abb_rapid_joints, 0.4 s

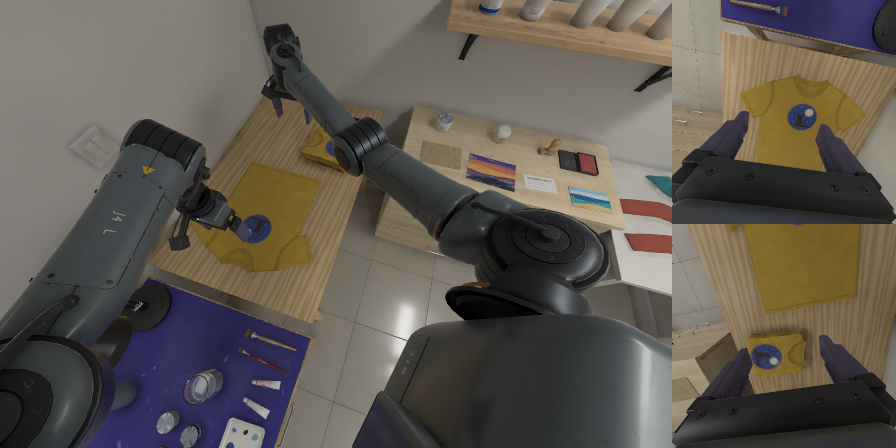R joints 68 20 4 32 18 -102 36, 673 -508 339, 0 0 -100, 96 27 0, 94. L joints 105 -16 -117 50 -75 31 82, 553 -86 340, 0 0 -100, 96 27 0, 94. Torso joints 530. Base. Head -56 65. Camera 194 -50 862, 24 -35 -90, -83 -56 0
T_ROB_R: MoveAbsJ [68.2,20.2,4.0,32.2,18.2,-102.3,36.3], vmax, fine, tool0;
T_ROB_R: g_MoveTo 94.0;
T_ROB_L: MoveAbsJ [105.1,-16.3,-116.9,49.7,-75.1,31.3,82.4], vmax, fine, tool0;
T_ROB_L: g_MoveTo 94.0;
Set_torso [530.3];
Set_base [0.0,0.0,0.0];
Set_head [-55.9,64.8];

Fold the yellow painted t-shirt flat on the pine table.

T_ROB_R: MoveAbsJ [68.4,20.2,3.8,32.4,18.1,-102.7,36.4], vmax, fine, tool0;
T_ROB_L: MoveAbsJ [105.6,-16.6,-117.1,49.4,-75.4,31.9,82.2], vmax, fine, tool0;
Set_torso [493.3];
Set_base [-0.3,0.2,0.0];
